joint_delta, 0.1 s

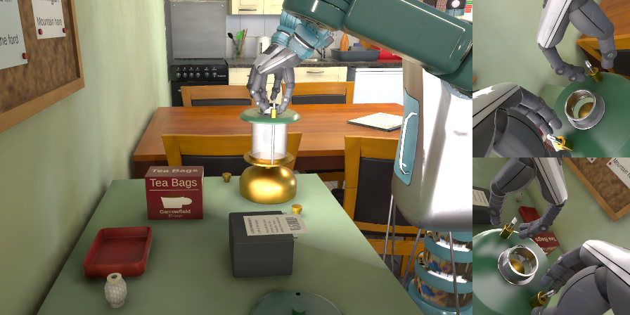R joints 125 41 -107 113 91 -50 29, 487 -82 255, 0 0 -100, 68 73 0, 27, tips 15 25 124, 24 67 125, 7 69 125. L joints 122 24 -98 121 72 -80 91, 450 28 256, 0 0 -100, -99 16 0, 28, tips 15 -25 124, 24 -68 126, 6 -69 125. Torso joints 275. Base. Camera 312 959 441, 23 -92 -32, -97 -24 0

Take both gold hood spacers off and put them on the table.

R503498478506488520509483t500510500i500492500m500489500 L490498491506483504511483t500490500i500506500m500511500
